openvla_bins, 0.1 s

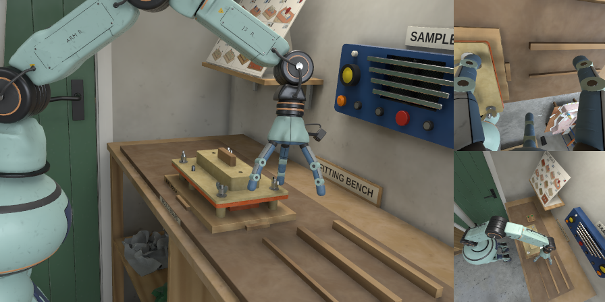R 125 74 968, -7 100 4, -2 3 -100, 142, tips 0 -88 144, 71 41 147, -71 41 147. Base. Camera 475, 6 -96 -29

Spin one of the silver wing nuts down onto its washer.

122 127 129 128 128 128 255 128 129 128 128 128 128 128 128 128 128 128 128
